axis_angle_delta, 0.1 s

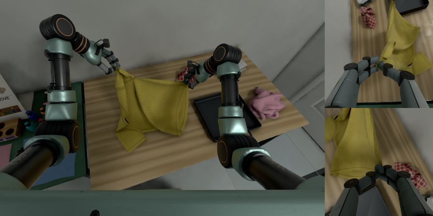R 624 -116 996, 26 45 -85, 97 -13 23, 0, tips 0 -3 142, 12 -1 143, -12 7 146. L 625 200 1087, 25 -45 -86, -97 -11 -23, 0, tips 0 5 142, 12 -7 145, -12 -7 145. Base. Head 0 57. Camera 130 1 1548, 53 0 -85, 0 -100 0

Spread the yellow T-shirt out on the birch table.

right position: -0.2 0.0 0.2; rotation: 0.17 -0.97 -0.16 0.1; thumb: 0.0 1.8 -1.1; index: 0.0 -1.1 -0.6; middle: 0.0 -1.8 -1.0
left position: -0.3 0.0 0.2; rotation: -0.05 -0.99 0.14 0.1; thumb: 0.0 -2.0 -1.2; index: 0.0 1.7 -0.8; middle: 0.0 1.6 -0.8
base: -0.1 0.0 0.0
